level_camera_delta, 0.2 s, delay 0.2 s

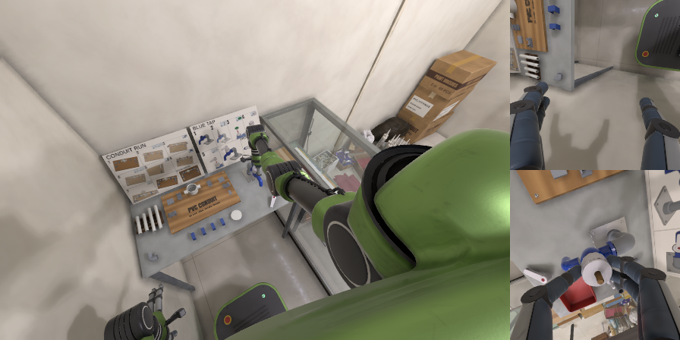R 8 841 631, -5 98 17, -24 -17 96, 32, tips 0 -25 144, 12 24 146, -12 24 146. L -295 789 3, -21 90 38, 43 43 -79, 126, tips 0 75 145, 12 -74 147, -12 -74 147. Camera 983, 0 80 60, 100 0 0

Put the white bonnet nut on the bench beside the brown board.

R501499502500389499485t500528488i500477492m500478493 L500500500
